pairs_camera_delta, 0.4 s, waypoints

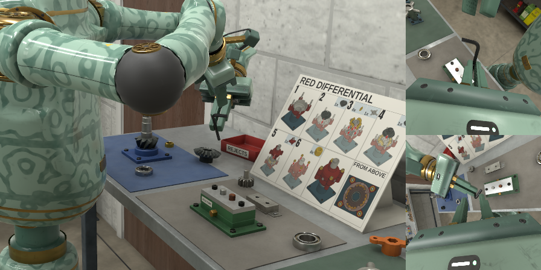R 30 -81 1218, 15 57 81, 46 69 -57, 26. L 30 -23 1297, -24 81 -54, -96 -11 27, 6. Base. Camera 540, 3 -96 -27

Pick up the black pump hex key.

R: position x=-4 y=+27 z=+18 rotation rx=+5.9 ry=+21.4 rz=+30.5 | L: position x=+0 y=+0 z=+0 grip=-6 | base forward=+0 left=+0 turn_left=+0.0
